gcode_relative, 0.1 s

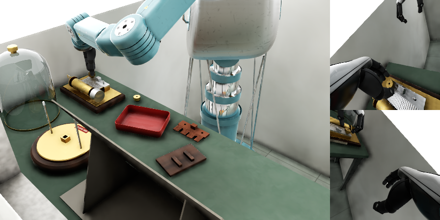R 323 -89 95, 0 0 -100, 100 0 0, 55, tips 15 12 124, 21 82 126, 4 82 125. L 468 197 83, -1 1 -100, -49 87 2, 31, tips 15 -23 124, 24 -70 125, 6 -70 125. Base. Camera -24 1140 617, 19 -80 -57, -98 -22 -1

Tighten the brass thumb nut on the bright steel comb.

T1 G91 G1 X0.0 Y0.0 Z0.0 A0.0 B0.0 C0.0 S55.2
T2 G91 G1 X0.2 Y0.6 Z0.2 A0.0 B0.2 C10.6 S31.5
